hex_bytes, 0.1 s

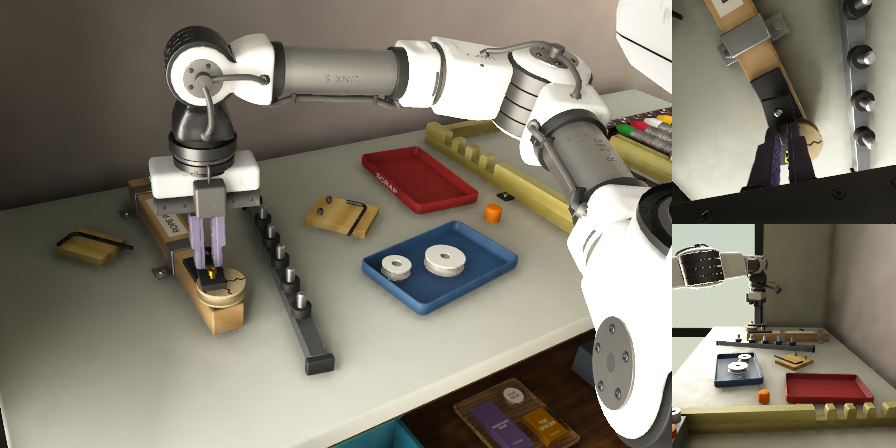R -121 422 602, -1 100 1, 95 0 31, 9. Camera 505, 3 52 85, 100 -6 0

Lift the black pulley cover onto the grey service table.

8018027ED800800800F0D
